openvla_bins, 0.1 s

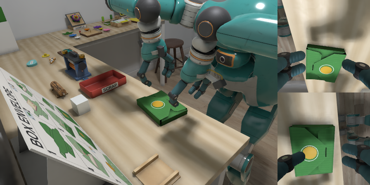R 67 -47 701, 18 79 59, 81 -46 37, 59, tips 0 -39 138, 12 37 138, -12 37 138. L 137 19 593, -9 70 71, -81 37 -46, 59, tips 0 38 137, 12 -37 138, -12 -37 138. Base. Camera 436, -7 -85 -53

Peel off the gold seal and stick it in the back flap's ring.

128 128 128 128 128 128 120 128 128 128 128 128 128 128 128 128 130 127 124 125 128 126 118 128 128 128 128 128 128 128 128 128 128 128 128
